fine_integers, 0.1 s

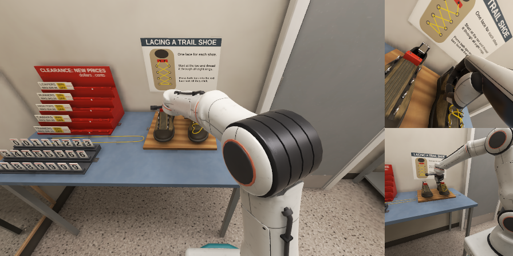R 746 192 113, 35 -17 -92, 92 -13 37, 0, tips 24 57 155, 27 73 157, 9 62 96, -14 59 86, -31 57 78. Base. Camera 27 159 587, 78 1 -63, 2 -100 0
74557,19246,11296,21120,17873,2270,0,2429,5704,15469,2702,7348,15709,897,6194,9601,-1417,5879,8598,-3077,5691,7765,0,0,0

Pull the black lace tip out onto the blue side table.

74255,19431,11254,20824,18448,2189,0,2520,6113,15268,2765,6973,15482,852,6211,9666,-1440,5877,8646,-3019,5724,7719,0,2,-1
